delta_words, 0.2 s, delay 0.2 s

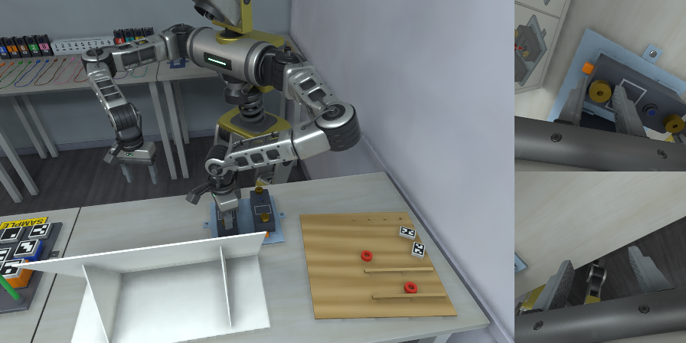R -358 640 761, 0 100 0, -99 0 12, 68. L -104 697 641, 0 100 0, -39 0 92, 32. Base. Camera 772, -2 63 77, 100 2 0

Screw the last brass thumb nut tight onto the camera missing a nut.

R right 0 L away 1 ccw 55 B500500500
